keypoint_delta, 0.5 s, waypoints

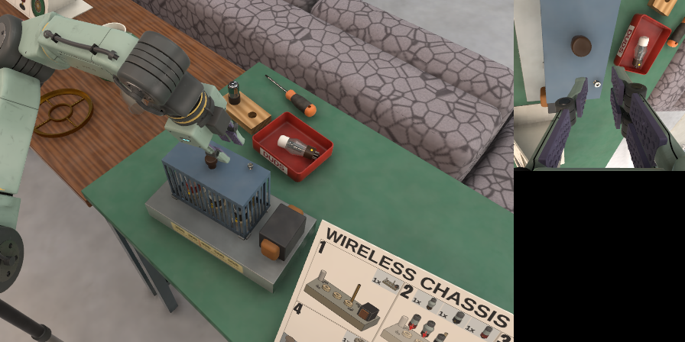R -64 582 478, 28 93 25, 38 -35 86, 27. Base. Camera 833, -1 81 59, 100 2 0

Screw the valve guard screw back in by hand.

R543493518508500469418530465 B500500500
